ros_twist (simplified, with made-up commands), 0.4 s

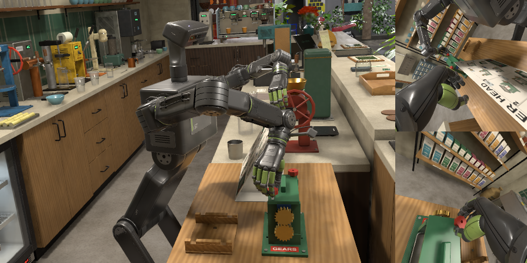R 449 -202 196, -1 -3 -100, -9 -100 3, 28, tips 15 27 124, 21 69 125, 4 70 125, -12 64 122, -28 67 110. L 301 312 321, 22 -5 -97, 3 100 -5, 25, tips 15 -27 124, 21 -67 126, 3 -67 125, -13 -67 121, -27 -69 109. Base. Camera 861 -1384 767, -47 84 -28, 88 47 -7

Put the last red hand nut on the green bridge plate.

right_twist: {linear: {x: 0.000, y: 0.000, z: -0.012}, angular: {x: 0.00, y: 0.00, z: 0.00}}
right_gripper: {position: 0.013}
right_thumb: {thumb_x: 0.000, thumb_y: 0.016, thumb_z: -0.009}
right_index: {index_x: 0.000, index_y: -0.011, index_z: -0.004}
right_middle: {middle_x: -0.001, middle_y: -0.008, middle_z: -0.004}
right_ring: {ring_x: 0.000, ring_y: 0.000, ring_z: 0.000}
right_little: {little_x: 0.000, little_y: 0.000, little_z: 0.000}
left_twist: {linear: {x: 0.000, y: 0.000, z: 0.000}, angular: {x: 0.00, y: 0.00, z: 0.00}}
left_gripper: {position: 0.025}
left_thumb: {thumb_x: 0.000, thumb_y: 0.000, thumb_z: 0.000}
left_index: {index_x: 0.000, index_y: 0.000, index_z: 0.000}
left_middle: {middle_x: 0.000, middle_y: 0.000, middle_z: 0.000}
left_ring: {ring_x: 0.000, ring_y: 0.000, ring_z: 0.000}
left_little: {little_x: 0.000, little_y: 0.000, little_z: 0.000}
cmd_vel: {linear: {x: 0.000, y: 0.000}, angular: {z: 0.000}}
